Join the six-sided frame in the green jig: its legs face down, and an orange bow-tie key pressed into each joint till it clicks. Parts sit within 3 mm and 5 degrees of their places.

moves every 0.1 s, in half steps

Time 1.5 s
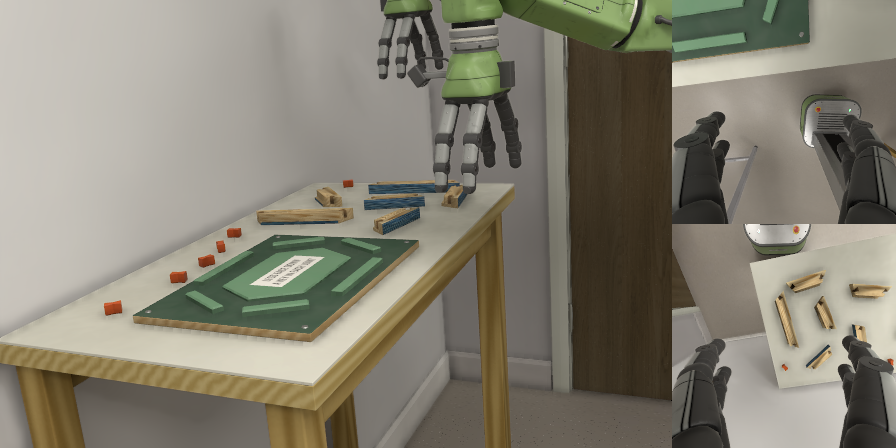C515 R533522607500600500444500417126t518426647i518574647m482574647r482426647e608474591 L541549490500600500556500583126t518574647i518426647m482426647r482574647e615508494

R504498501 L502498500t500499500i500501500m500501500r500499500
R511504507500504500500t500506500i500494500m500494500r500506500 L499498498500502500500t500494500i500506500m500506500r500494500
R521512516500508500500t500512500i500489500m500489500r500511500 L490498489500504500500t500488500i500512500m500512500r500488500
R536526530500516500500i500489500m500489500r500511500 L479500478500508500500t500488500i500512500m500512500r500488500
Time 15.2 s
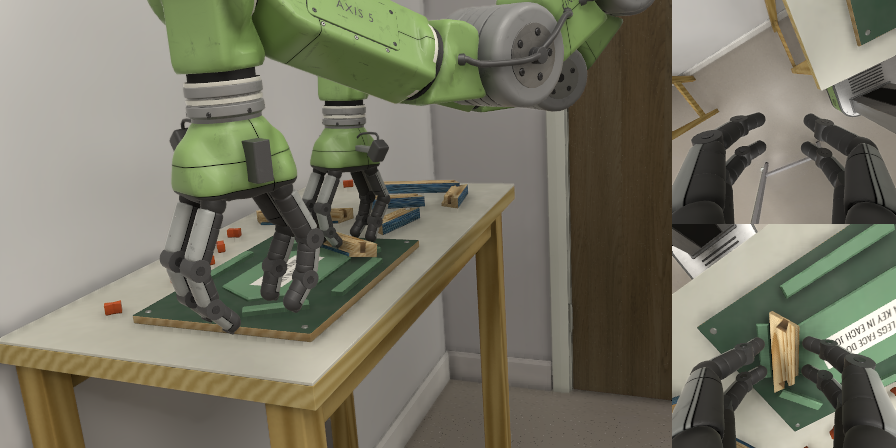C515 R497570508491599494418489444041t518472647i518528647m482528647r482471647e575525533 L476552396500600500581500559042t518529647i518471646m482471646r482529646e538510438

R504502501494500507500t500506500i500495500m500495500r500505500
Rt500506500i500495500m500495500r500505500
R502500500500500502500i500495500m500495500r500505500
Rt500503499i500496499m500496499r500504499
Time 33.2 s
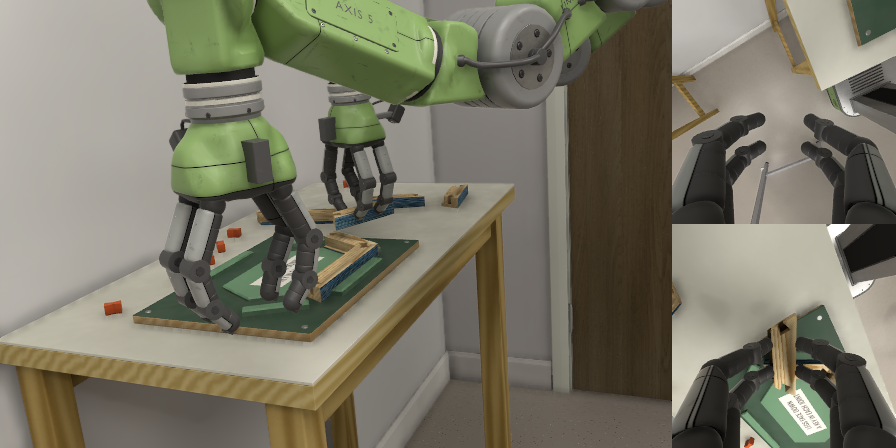C515 R502563519501600501558500418023t518481646i518520646m482520646r482481646e576516535 L476552396500600500581500559042t518529647i518471646m482471646r482529646e538511438

R452498397498528501500
R452498397498528501500
R450498396500528502500
R450498396500528502500
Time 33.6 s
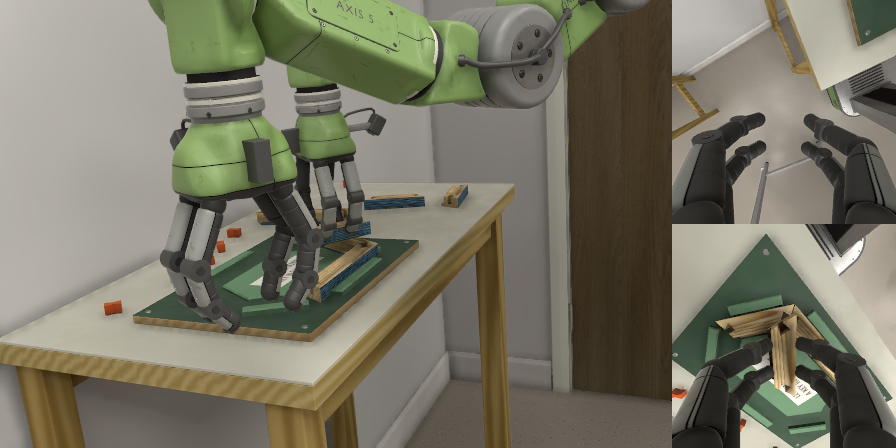C515 R492564497501600501540501408023t518481646i518520646m482520646r482481646e562514525 L476552396500600500581500559042t518529647i518471646m482471646r482529646e538511438

R452498397498528501500
R452500397498528501500
R452502399497528503500
R456504408497526503500
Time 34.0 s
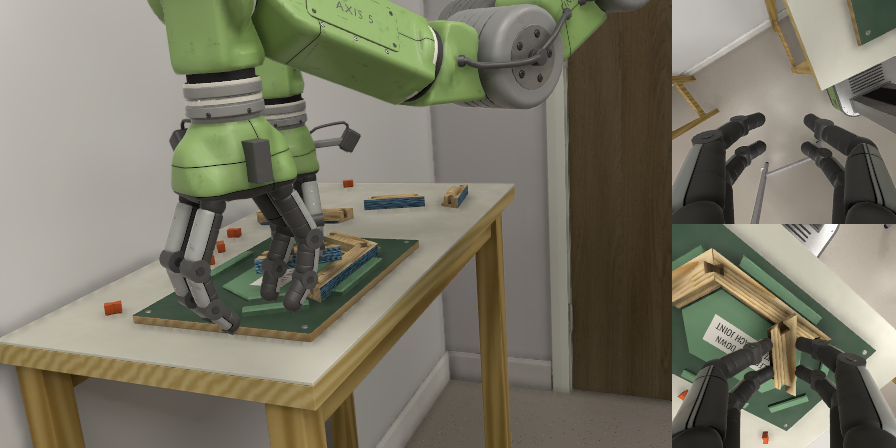C515 R480564472501600501518501402023t518481646i518520646m482520646r482481646e548507512 L476552396500600500581500559042t518529647i518471646m482471646r482529646e538511438

R461506420497522503500
R474506442498516501500
R484506465498510501500
R493506486
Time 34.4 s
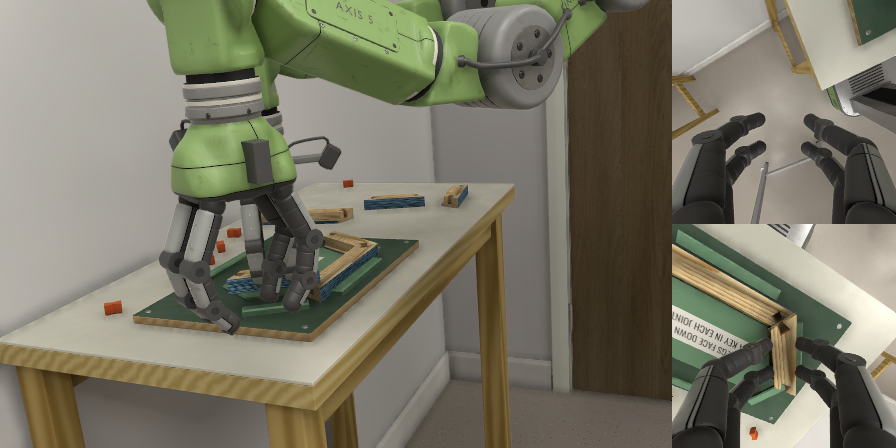C515 R475566461501600501508501400023t518481646i518520646m482520646r482481646e540497502 L476552396500600500581500559042t518529647i518471646m482471646r482529646e538511438

R499502498
R501500502
hold
hold
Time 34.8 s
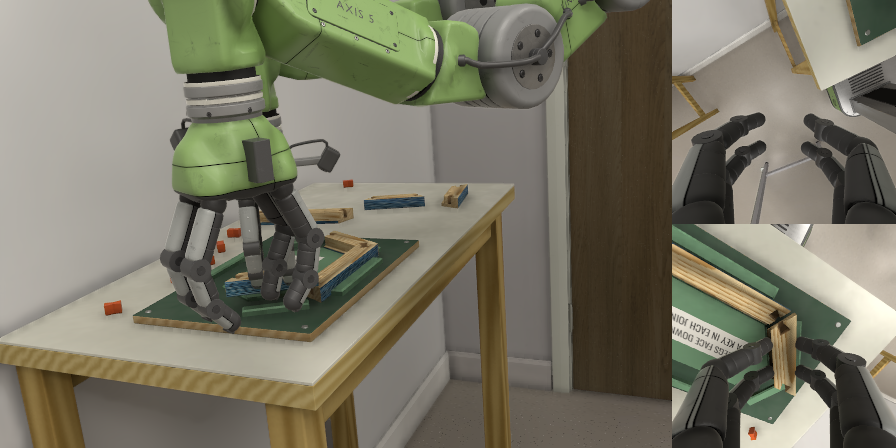C515 R475566461500600500508500400023t518481646i518520646m482520646r482481646e540496502 L476552396500600500581500559042t518529647i518471646m482471646r482529646e538511438

R503498503500502502500
hold
R503502503498500501500
R503504505
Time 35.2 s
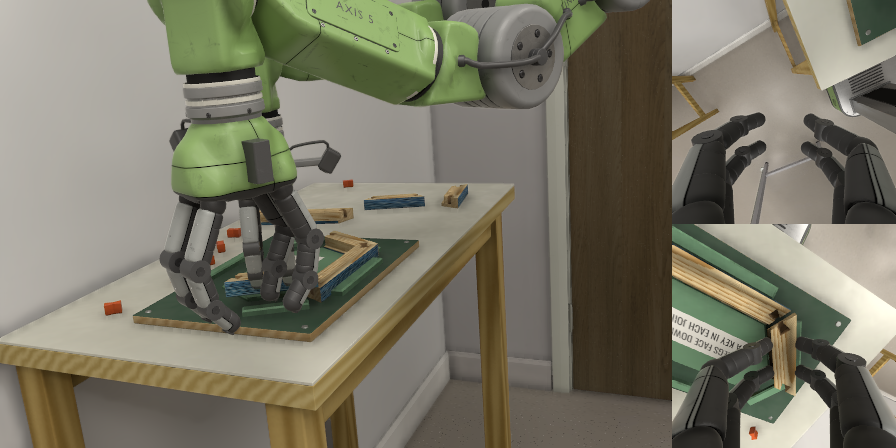C515 R475567461500600499507499400023t518481646i518520646m482520646r482481646e540498503 L476552396500600500581500559042t518529647i518471646m482471646r482529646e538511438

R502508507498500500500
R502508507498502500500
R503510505
R503510503
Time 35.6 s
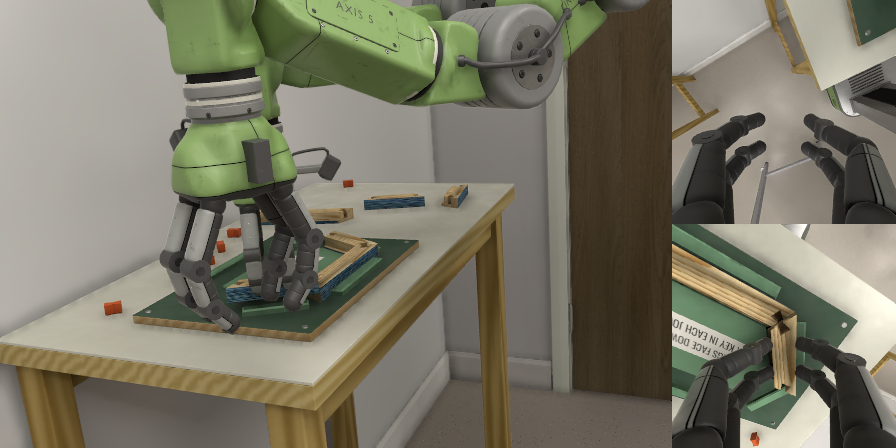C515 R474569462500600498507498400023t518481646i518520646m482520646r482481646e540499504 L476552396500600500581500559042t518529647i518471646m482471646r482529646e538511438

R503510503
R504510501
R504508501
R504506501t500503499i500494498m500495498r500504499
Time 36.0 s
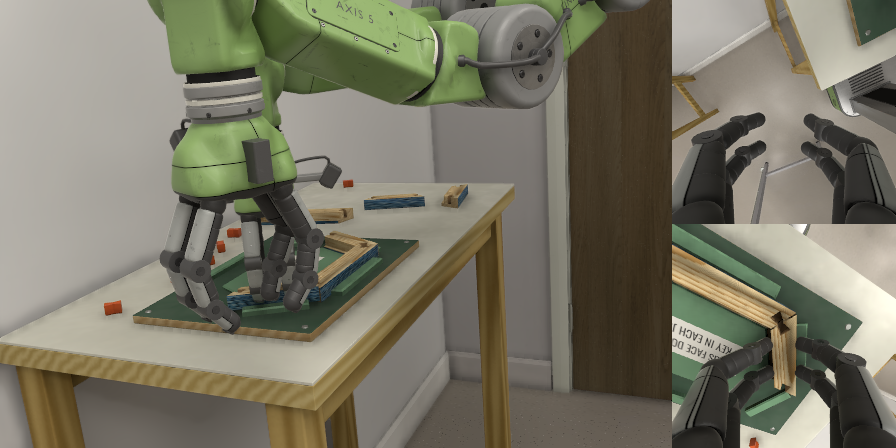C515 R474571462500600498507498400023t518481646i518520646m482520646r482481646e540499503 L476552396500600500581500559042t518529647i518471646m482471646r482529646e538511438

R503504503t500501500i500498500m500498500r500501500
R504502501t500499500i500501500m500501500r500499500
Rt500499500r500499500
Rt500498500i500502500m500502500r500498500
Rt500498500i500503500m500503500r500498500
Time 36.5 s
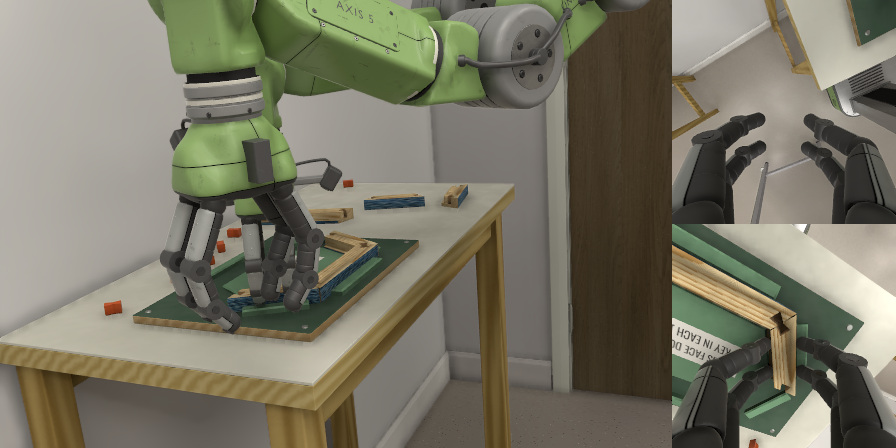C515 R474572462500600498507498400026t518479646i518521647m482521646r482479646e540499503 L476552396500600500581500559042t518529647i518471646m482471646r482529646e538511438

Rt500494500i500506500m500506500r500494500
Rt500493500i500508500m500506500r500493500
Ri500508500m500505500
R503498503i500507500
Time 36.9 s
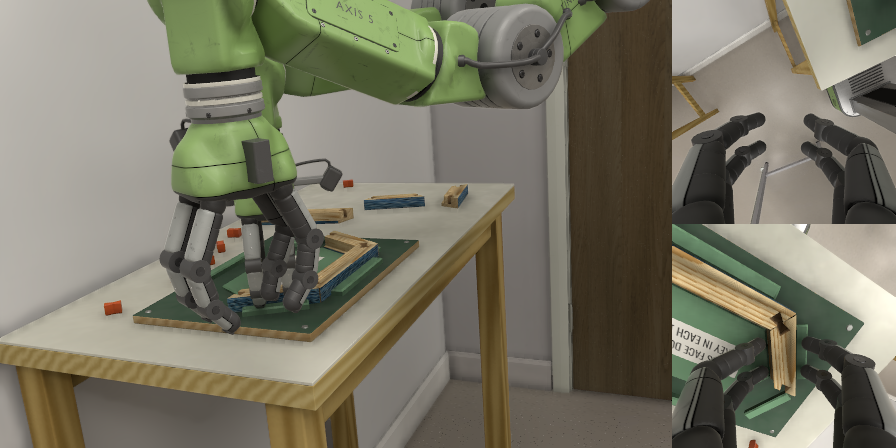C515 R475572462500600498507498400039t518472646i518528647m482527646r482473646e540499503 L476552396500600500581500559042t518529647i518471646m482471646r482529646e538511438

Ri500504500
Ri500499500
Ri500498500
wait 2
R504484501 L486500505500506500500
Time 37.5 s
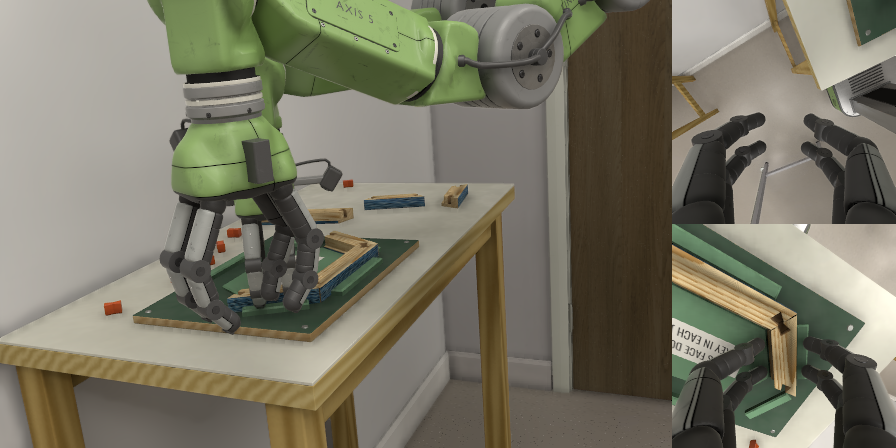C515 R475572462500600498507498400042t518471646i518529647m482529646r482471646e540499503 L476552396500600500581500559042t518529647i518471646m482471646r482529646e538511438

R505468503 L464500511500512500500
R505454505 L441502528500522500500
R506450516t500502500i500497500m500498500r500502500 L428504548500530500500
R515448539t500508500i500492500m500492500r500508500 L432506573500536502500
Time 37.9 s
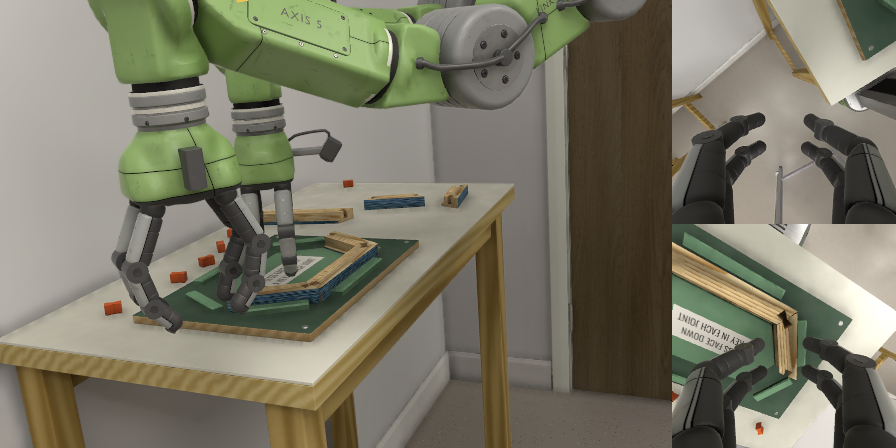C515 R475562464499600498507498400040t518472646i518528647m482528646r482472646e542500505 L463553403500600500590500544042t518529647i518471647m482471647r482529646e531510437

R524450566t500512500i500488500m500489500r500512500 L449506594500536502500
R533452589t500503499i500495499m500496499r500504499 L474506611500536502500
R538456601t500511496i500483494m500483494r500517494 L492504618500538502500
R541472607t500503500i500497500m500497500r500503500 L505504617501538502500
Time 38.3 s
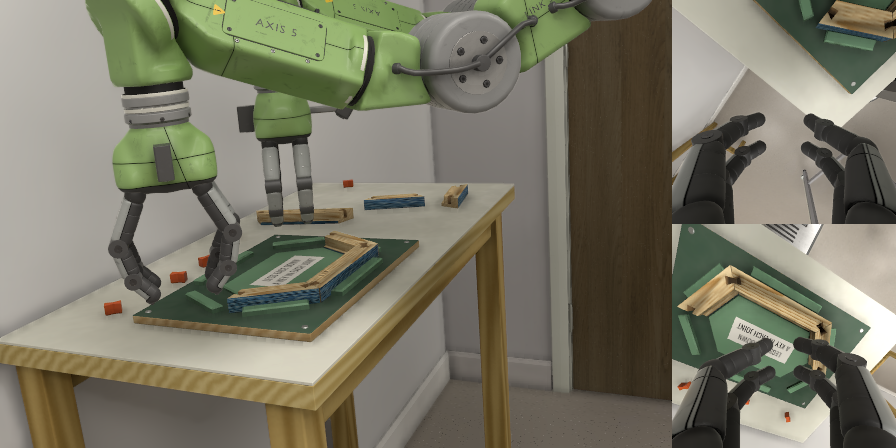C515 R480554480499600497507497400022t518481645i518518645m482519645r482482645e549507515 L457554423500600499598500521042t518529647i518471647m482471647r482529646e530511443

R539486607t500505499i500493498m500493498r500507498 L514506613502538500500e521518532
R539496607t500512496i500483494m500484494r500516494 L521508613502538500500
R537500606t500499501i500501501m500502501r500499501 L525510612502536500500
R538502609t500505499i500493498m500493498r500507498 L531508611500536498500
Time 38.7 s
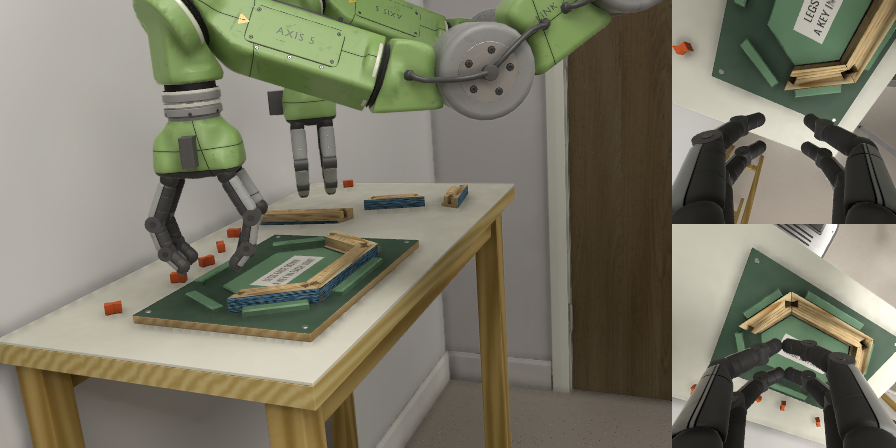C515 R489552505499600497507497400002t518489644i518507643m482509643r482492643e559511527 L461556450499600499600501490042t518529647i518471647m482471647r482529646e535514450

R540500609t500492504i500511505m500510505r500490505 L535506612500538498500
R542500608502502499500t500495502m500507503 L538506611502538500500
R542500608 L540508609502536500500e518512517
R542502608r500496501 L542508608502538499500
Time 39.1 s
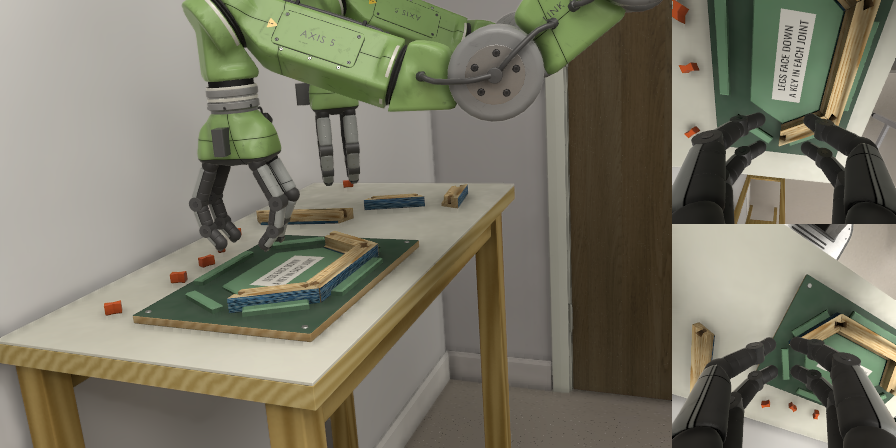C515 R497552527499600498506498400016t518484646i518515647m482516646r482484647e569513536 L469558473499600499593500463042t518529647i518471647m482471647r482529646e541515454

R542502608 L542508608502538499500
R543502606 L544508608502536499500
R545500607502500499500 L547508607500536500500
R545500607 L547506605500538500500
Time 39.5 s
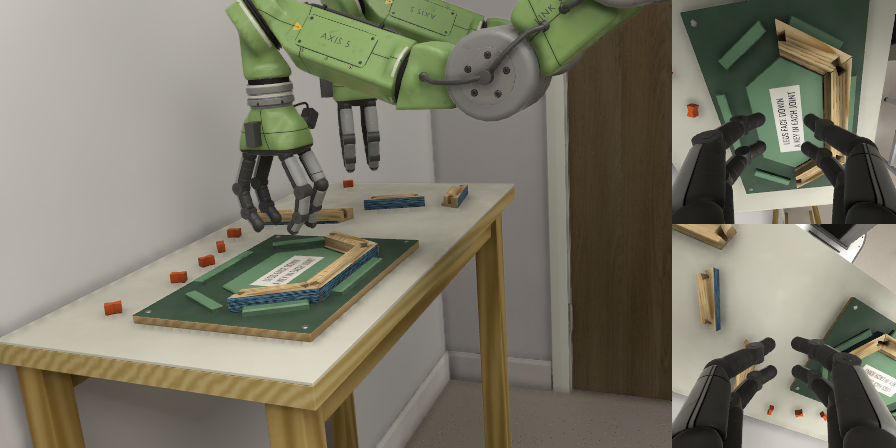C515 R506552549499600498506498400017t518483647i518516647m482516646r482483647e578513541 L478560496499600499580500440042t518529647i518471647m482471647r482529646e543516458

R547500605 L547506605502538499500e495508528
R547502605 L547508605502538499500
R548502603 L550508604502538499500
R548500603 L550506604502536499500
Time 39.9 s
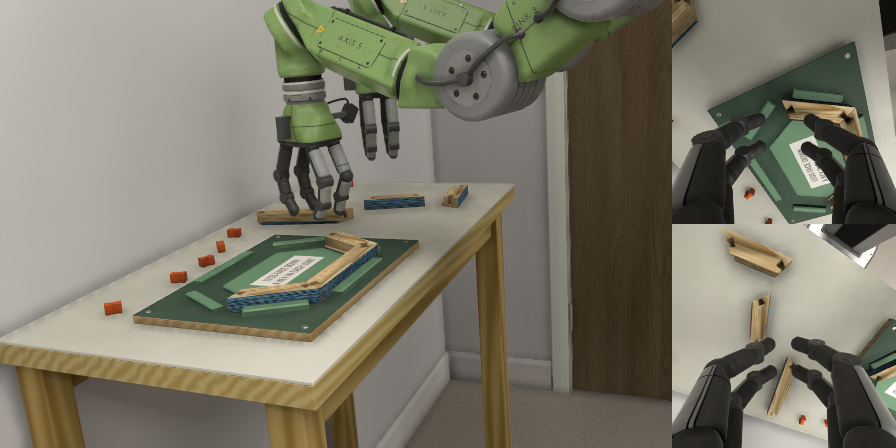C515 R515552571499600498506498400017t518483647i518516647m482516646r482483647e584512545 L488562519500600499560499420042t518529647i518471647m482471647r482529646e541517465

R550500602 L552506604502536500500
R553500600 L552508602502538500500
R553500600502502499500 L552506602502538499500
R555500599 L553506600502536499500
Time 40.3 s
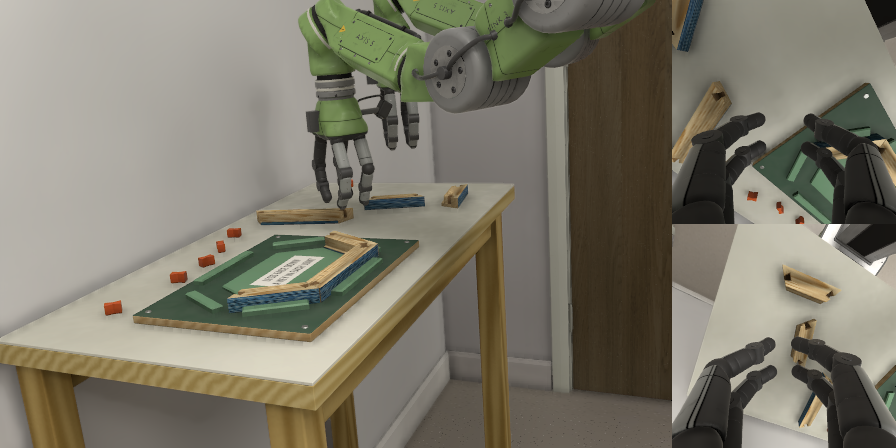C515 R526552593500600498505498400017t518483647i518516647m482516646r482483647e586511549 L499563541500600499536499407042t518529647i518471647m482471647r482529646e540515475

R556500597e505476522 L552506602502536500500e495498567
R558500595e504472526 L553508600502538500500
R560498594 L555506601502538499500
R563496591 L553506598502536499500
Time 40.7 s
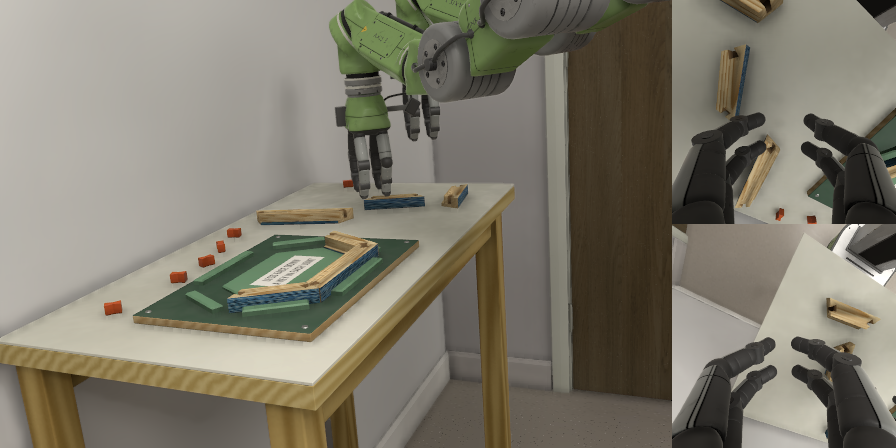C515 R538552613500600498505498400017t518483647i518516647m482516646r482483647e586507555 L510565562500600499509499400042t518529647i518471647m482471647r482529646e539514490

R568498588 L550504593502534500500
R574500583 L544504579502530500500
R577498578504500499500 L535502563502524500500
R583496569 L522502537502516500500
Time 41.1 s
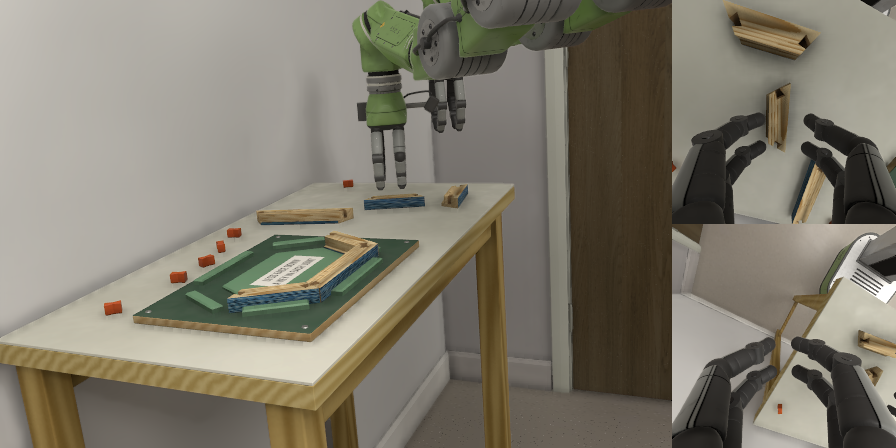C515 R553553631500600499505499400017t518483647i518516647m482516646r482483647e587505562 L519567579499600499489499401042t518529647i518471647m482471647r482529646e540508504

R591496556 L509500515
R600498536 L502498500502502499500
R603498516 L501498496
R591498492
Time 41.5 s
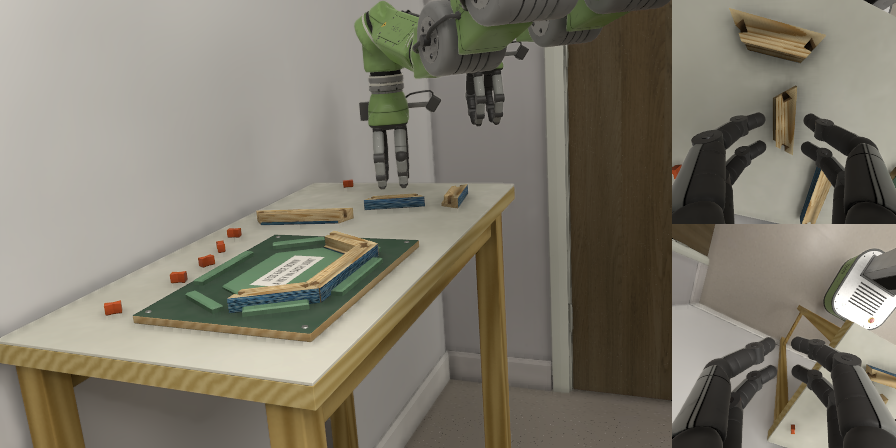C515 R574552638500600500505500400017t518483647i518516647m482516646r482483647e592504565 L519567580500600500487500401042t518529647i518471647m482471647r482529646e540507505

R574498476
R550498476500502498500
R527498482
R511500490
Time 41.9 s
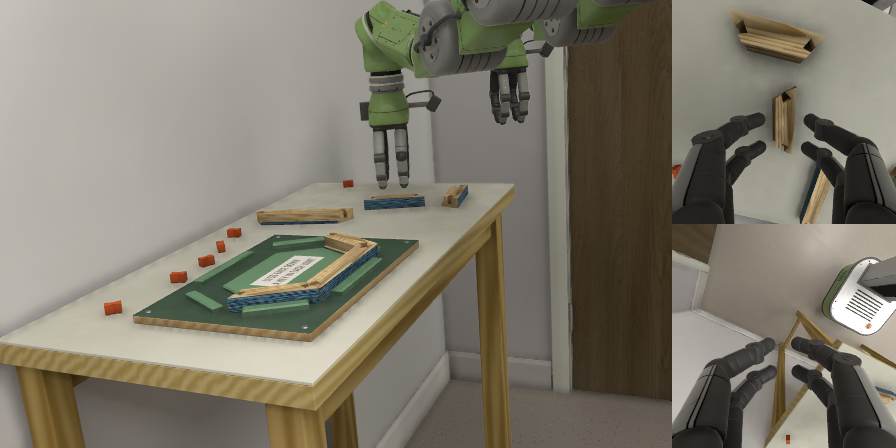C515 R583552634500600500504500400017t518483647i518516647m482516646r482483647e595505560 L519567580500600500487500401042t518529647i518471647m482471647r482529646e540507505

hold
R500498498500500500500
hold
hold
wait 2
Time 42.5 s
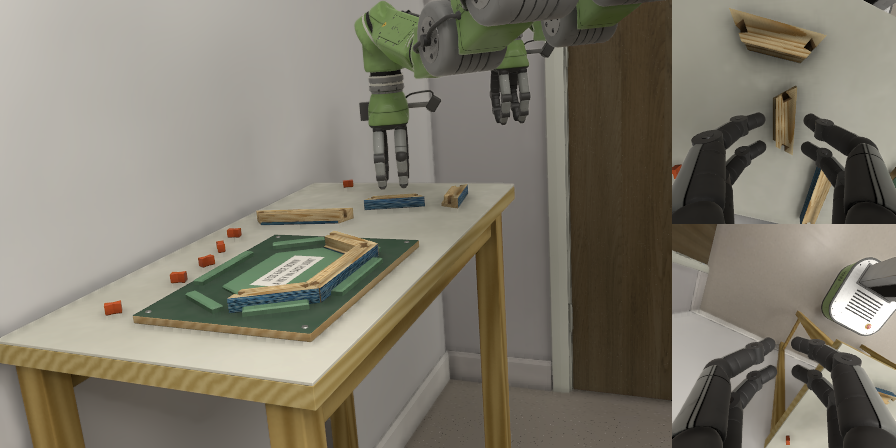C515 R583552634500600500504500400017t518483647i518516647m482516646r482483647e596504559 L519567580500600500487500401042t518529647i518471647m482471647r482529646e540507505

hold
R500500494 L499498496
hold
R499498496
hold
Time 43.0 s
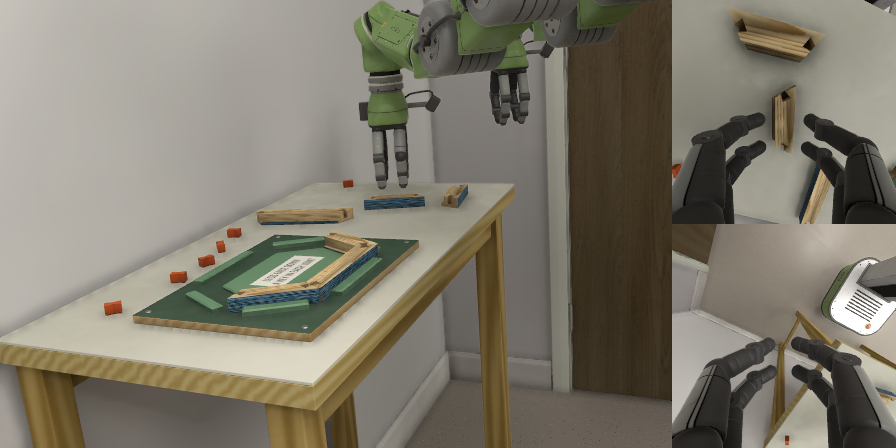C515 R583552634500600500504500400017t518483647i518516647m482516646r482483647e596505559 L519567580500600500487500401042t518529647i518471647m482471647r482529646e540507505

hold
L501506496
R501498496 L499514496
L499520496
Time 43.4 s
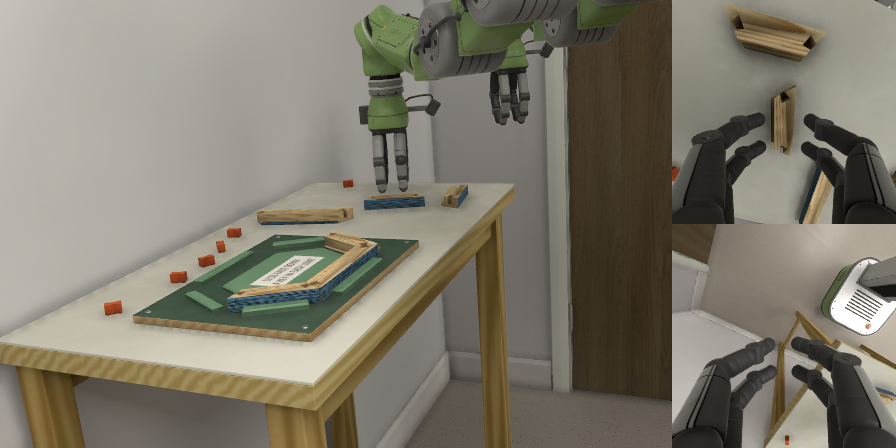C515 R583553634500600500504500400017t518483647i518516647m482516646r482483647e596505559 L519569579500600500487500401042t518529647i518471647m482471647r482529646e540508505

L501522496t500497500i500503500m500503500r500497500
L501522496t500494500i500505500m500505500r500495500
L501520496
L500514498t500494500i500505500m500505500r500495500
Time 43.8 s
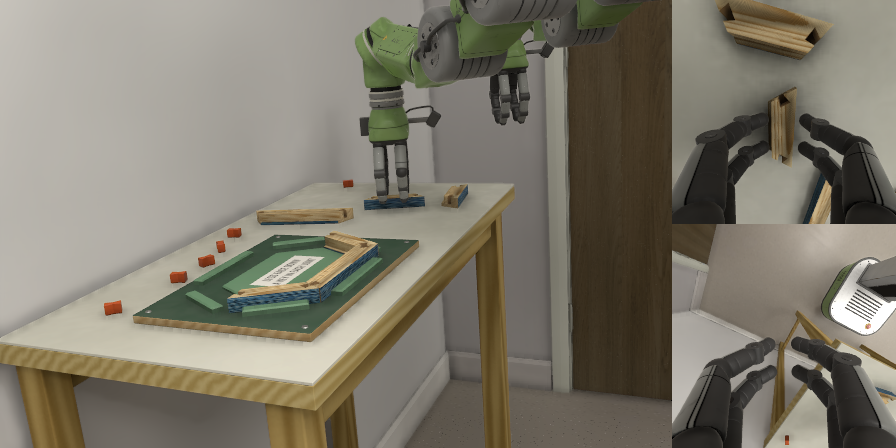C515 R583552634500600500504500400017t518483647i518516647m482516646r482483647e596505559 L519574579500600500487500401033t518524647i518475646m482475646r482525646e540509505

L502508499t500495500i500505500m500505500r500495500
Li500505500m500505500r500495500
Lt500494498i500508498m500508498r500492498
Lt500491497i500512496m500512496r500488496
Lt500492497i500509497m500509497r500491497
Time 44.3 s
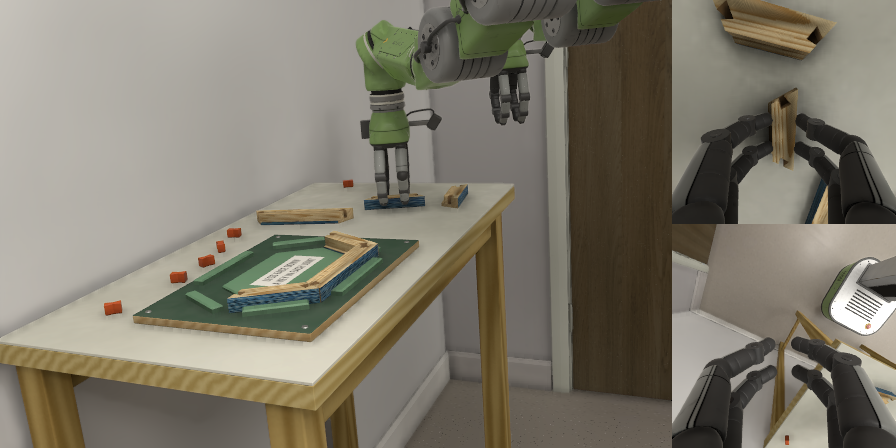C515 R583552634500600500504500400017t518483647i518516647m482516646r482483647e596505559 L519574579500600500487500401023t518519646i518480646m482480646r482519646e540509505

L500496498t500494498i500507498m500507498r500493498
L500484498t500495498m500506498r500494498
L499468496500502500500
L498456491
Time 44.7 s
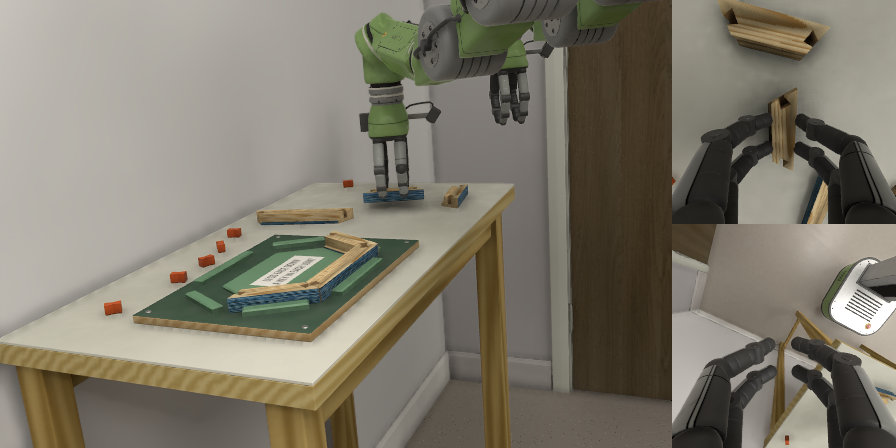C515 R583552634500600500504500400017t518483647i518516647m482516646r482483647e596505559 L519571579500600500487500401023t518519646i518480646m482480646r482519646e540508505

L492454482500504500500
L479464460500508500500i500508498m500507498
L463474435500514500500m500508498r500493498
L452488413500518500500
